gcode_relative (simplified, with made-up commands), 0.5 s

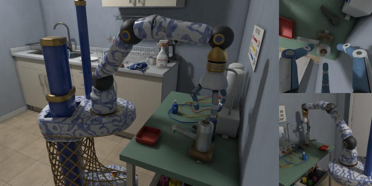R 503 -324 181, 1 1 -100, 80 -60 0, 71, tips 0 -44 146, 38 22 147, -38 22 147. Base. Camera 259 -934 501, -1 92 -39, 100 1 1

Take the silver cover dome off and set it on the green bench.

G91 G1 X-6.3 Y-11.6 Z-47.6 A-0.2 B0.1 C-9.7 S60.9
M100 (thumb) 0.0 5.1 -0.3
M100 (index) -5.3 -3.2 0.0
M100 (middle) 4.3 -3.1 0.0
